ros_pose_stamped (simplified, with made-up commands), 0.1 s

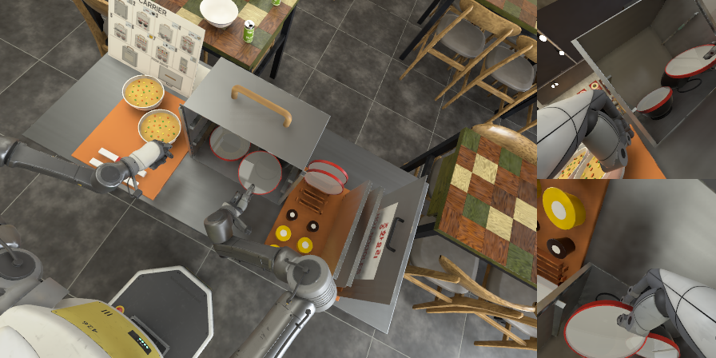R 661 18 101, 99 12 -4, -5 4 -100, 2, tips 17 39 134, 26 59 136, 7 56 135, -11 46 60. L 557 318 125, 50 -4 -87, -86 6 -50, 0, tips 22 -48 87, 19 -51 134, 7 -47 80, -11 -44 71. Base. Camera 356 -91 1077, 36 8 -93, 60 -78 17
right_pose: {position: {x: 0.6607, y: 0.0179, z: 0.1009}, orientation: {x: -0.530, y: 0.491, z: -0.446, w: 0.528}}
right_gripper: {position: 0.0022}
right_thumb: {thumb_x: 0.0166, thumb_y: 0.0389, thumb_z: 0.1341}
right_index: {index_x: 0.0262, index_y: 0.0585, index_z: 0.1364}
right_middle: {middle_x: 0.0075, middle_y: 0.0560, middle_z: 0.1350}
right_ring: {ring_x: -0.0108, ring_y: 0.0463, ring_z: 0.0600}
left_pose: {position: {x: 0.5571, y: 0.3178, z: 0.1251}, orientation: {x: -0.658, y: 0.707, z: -0.189, w: 0.177}}
left_gripper: {position: 0.0000}
left_thumb: {thumb_x: 0.0225, thumb_y: -0.0476, thumb_z: 0.0868}
left_index: {index_x: 0.0190, index_y: -0.0509, index_z: 0.1343}
left_middle: {middle_x: 0.0068, middle_y: -0.0470, middle_z: 0.0801}
left_ring: {ring_x: -0.0107, ring_y: -0.0436, ring_z: 0.0714}
base: {forward: 0.0000, left: 0.0000, turn_left: 0.000}

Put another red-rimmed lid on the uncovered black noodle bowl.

right_pose: {position: {x: 0.6929, y: 0.0206, z: 0.0922}, orientation: {x: -0.521, y: 0.489, z: -0.448, w: 0.537}}
right_gripper: {position: 0.0000}
right_thumb: {thumb_x: 0.0180, thumb_y: 0.0617, thumb_z: 0.1259}
right_index: {index_x: 0.0223, index_y: 0.0425, index_z: 0.1304}
right_middle: {middle_x: 0.0059, middle_y: 0.0497, middle_z: 0.1318}
right_ring: {ring_x: -0.0108, ring_y: 0.0462, ring_z: 0.0603}
left_pose: {position: {x: 0.5570, y: 0.3178, z: 0.1252}, orientation: {x: -0.658, y: 0.706, z: -0.189, w: 0.177}}
left_thumb: {thumb_x: 0.0224, thumb_y: -0.0475, thumb_z: 0.0865}
left_index: {index_x: 0.0186, index_y: -0.0523, index_z: 0.1344}
left_middle: {middle_x: 0.0067, middle_y: -0.0468, middle_z: 0.0804}
left_ring: {ring_x: -0.0104, ring_y: -0.0432, ring_z: 0.0721}
